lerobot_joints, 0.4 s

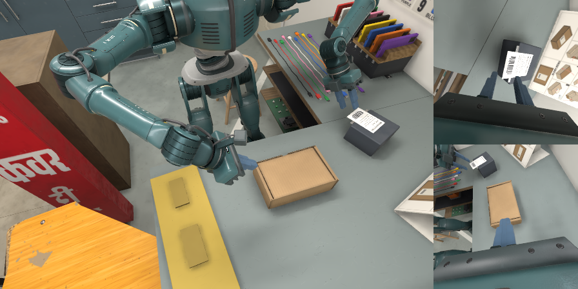R joints 101 43 -108 83 -41 54 -63, 542 -113 225, 5 70 -71, 100 -9 -1, 0. L joints 100 79 -125 138 -147 72 1, 393 340 109, 55 23 -80, 77 22 59, 36. Torso joints 402. Base. Camera 801 -260 724, -57 15 -81, 34 94 -7
{"right_j1.pos": 101.0, "right_j2.pos": 43.3, "right_j3.pos": -107.8, "right_j4.pos": 83.3, "right_j5.pos": -40.8, "right_j6.pos": 54.3, "right_j7.pos": -62.9, "right_grip.pos": 0, "left_j1.pos": 99.6, "left_j2.pos": 78.9, "left_j3.pos": -125.5, "left_j4.pos": 137.6, "left_j5.pos": -147.2, "left_j6.pos": 71.6, "left_j7.pos": 1.3, "left_grip.pos": 33, "t1.pos": 402.0, "forward.pos": 0.0, "left.pos": 0.0, "turn_left.pos": 0.0}

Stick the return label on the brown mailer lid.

{"right_j1.pos": 100.5, "right_j2.pos": 43.3, "right_j3.pos": -107.2, "right_j4.pos": 83.4, "right_j5.pos": -41.5, "right_j6.pos": 54.4, "right_j7.pos": -62.6, "right_grip.pos": 0, "left_j1.pos": 92.8, "left_j2.pos": 82.8, "left_j3.pos": -121.7, "left_j4.pos": 137.6, "left_j5.pos": -152.6, "left_j6.pos": 70.3, "left_j7.pos": 1.5, "left_grip.pos": 33, "t1.pos": 403.8, "forward.pos": 0.0, "left.pos": 0.0, "turn_left.pos": 0.0}
